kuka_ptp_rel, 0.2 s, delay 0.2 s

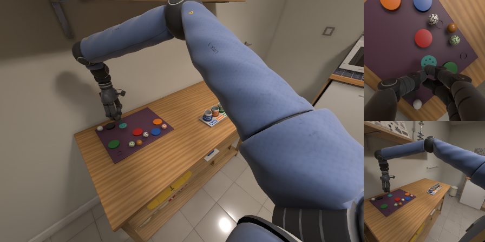R joints 112 6 -121 75 -72 34 4, 858 39 127, -12 -2 -99, -88 46 9, 0, tips 0 -6 176, 15 9 178, -15 6 177. Torso joints 622. Base. Head -24 40. Camera 136 -37 627, 70 -31 -64, -41 -91 0

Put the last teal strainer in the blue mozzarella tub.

PTP_REL {A1 1.07, A2 4.04, A3 -0.70, A4 3.35, A5 0.20, A6 -0.76, A7 -1.73}
